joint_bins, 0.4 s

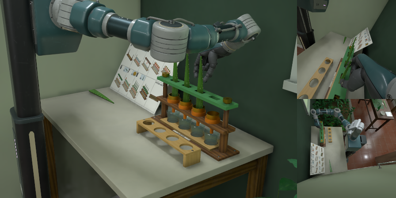R joints 73 63 -71 78 124 -99 -68, 458 -306 244, -35 1 -94, -3 100 2, 22, tips 15 21 124, 15 73 125, 6 44 74, -10 40 66, -21 39 60. Torso joints 781. Base. Camera -253 -1254 595, 44 83 -35, 89 -46 1

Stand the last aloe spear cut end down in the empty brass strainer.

128 128 128 128 128 127 128 59 128 128 128 128 128 128 128 128 128 128 128 128 128 128 128 128 128 128 128
